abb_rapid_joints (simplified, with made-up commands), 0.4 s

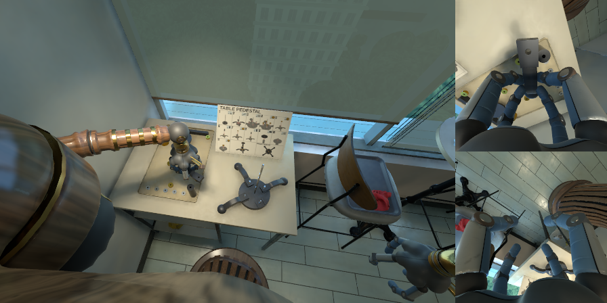R joints 107 88 -128 134 60 -65 -55, 304 -499 1134, 0 0 -100, 0 100 0, 80, tips 0 -50 179, 50 0 179, 0 50 179, -50 0 179. L joints 77 67 -121 116 56 -79 75, 467 353 1041, -6 3 -100, -90 -43 5, 29, tips 0 26 177, 24 -7 177, 6 -23 176, -23 5 176. Torso joints 671. Base. Camera 101 22 1902, 52 17 -84, 31 -95 0
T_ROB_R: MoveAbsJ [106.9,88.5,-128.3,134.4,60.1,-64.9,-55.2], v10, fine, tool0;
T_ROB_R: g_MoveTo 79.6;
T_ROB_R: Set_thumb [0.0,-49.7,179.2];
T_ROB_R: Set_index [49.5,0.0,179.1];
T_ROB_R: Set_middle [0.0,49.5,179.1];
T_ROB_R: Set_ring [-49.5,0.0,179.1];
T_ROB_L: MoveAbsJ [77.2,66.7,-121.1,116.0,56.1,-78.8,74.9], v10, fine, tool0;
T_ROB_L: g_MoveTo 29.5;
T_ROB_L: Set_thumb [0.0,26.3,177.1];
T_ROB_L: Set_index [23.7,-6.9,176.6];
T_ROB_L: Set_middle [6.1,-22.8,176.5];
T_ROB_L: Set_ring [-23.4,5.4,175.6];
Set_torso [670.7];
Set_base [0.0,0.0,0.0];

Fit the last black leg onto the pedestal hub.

T_ROB_R: MoveAbsJ [107.0,88.5,-128.3,134.4,60.1,-64.8,-55.2], v10, fine, tool0;
T_ROB_R: g_MoveTo 79.4;
T_ROB_R: Set_thumb [0.0,-49.6,179.2];
T_ROB_R: Set_index [49.6,0.0,179.2];
T_ROB_R: Set_middle [0.0,49.6,179.2];
T_ROB_R: Set_ring [-49.6,0.0,179.2];
T_ROB_L: MoveAbsJ [66.0,69.5,-125.8,121.2,54.0,-75.8,54.8], v300, fine, tool0;
T_ROB_L: g_MoveTo 14.9;
T_ROB_L: Set_thumb [2.0,6.3,166.2];
T_ROB_L: Set_index [-1.8,14.5,159.7];
T_ROB_L: Set_middle [-13.5,1.2,161.0];
T_ROB_L: Set_ring [-1.4,-15.5,161.6];
Set_base [-0.1,0.0,0.0];
